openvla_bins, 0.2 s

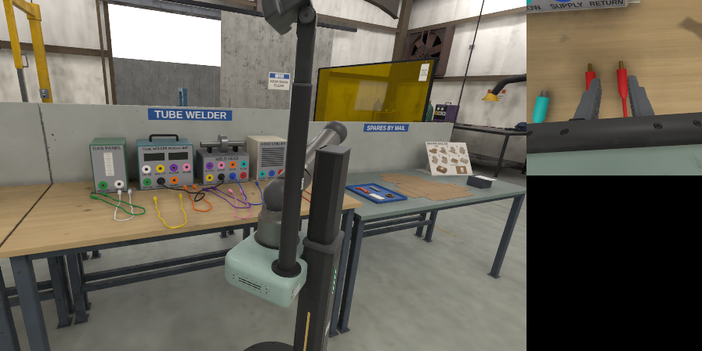R 178 7 1672, -29 63 72, 90 -8 43, 32. Base. Camera 530, 5 -96 -28

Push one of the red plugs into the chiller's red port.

135 132 132 128 128 128 74 128 128 128
